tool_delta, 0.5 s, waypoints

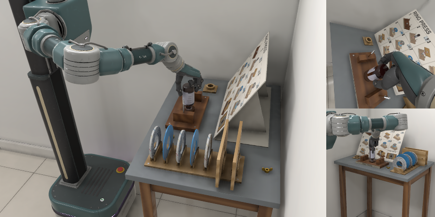R 63 650 1076, -1 100 -1, 87 1 49, 52, tips 15 13 125, 24 81 125, 6 81 125, -10 40 66, -21 39 59. Base. Camera 1540, -3 56 83, 100 5 0

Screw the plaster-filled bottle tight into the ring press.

R498501499500500411501t500500500i500500500m500500500r500500500l500500500 B500500500
